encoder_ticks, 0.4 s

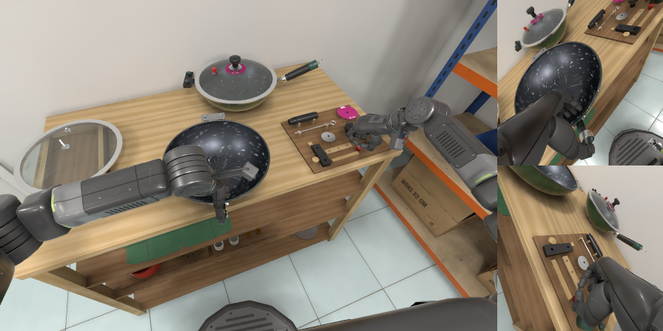R joints 34 54 -29 69 81 -57 -52, 527 -450 52, 9 -10 -99, 76 65 0, 0, tips 18 35 106, 19 54 108, 6 44 68, -10 41 60, -22 41 54. L joints 59 25 -81 113 44 -85 76, 367 -3 86, -28 -7 -96, -95 17 27, 66, tips 15 -6 124, 21 -87 125, 4 -87 125, -12 -88 122, -28 -88 110. Torso joints 386. Base. Head -10 52. Camera 66 -15 631, 60 -10 -79, -17 -98 0
2430,2658,1721,2828,2973,1402,1458,0,18,35,106,19,54,108,6,44,68,-10,41,60,-22,41,54,2723,2329,1132,3331,2543,1079,2917,66,15,-6,124,21,-87,125,4,-87,125,-12,-88,122,-28,-88,110,386,0,0,2048,1935,2640

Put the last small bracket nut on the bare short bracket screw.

2430,2658,1721,2828,2973,1402,1458,0,18,38,105,19,52,107,6,44,68,-10,42,60,-21,41,54,2724,2322,1142,3302,2584,1075,2902,66,15,-6,124,21,-87,125,4,-87,125,-12,-88,122,-28,-90,109,386,0,0,2048,1935,2640
